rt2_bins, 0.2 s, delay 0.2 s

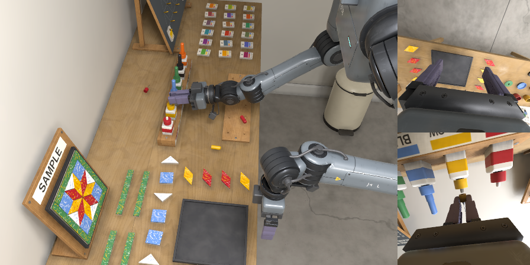R 546 -205 127, 98 0 -21, 0 100 0, 15. L 220 290 209, 0 0 -100, 0 100 0, 94. Base. Camera 335 842 1119, 7 -67 -74, -99 -11 0

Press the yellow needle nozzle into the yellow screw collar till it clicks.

0 128 128 124 128 128 128 255 128 128 128 128 128 128 0 128 128 128
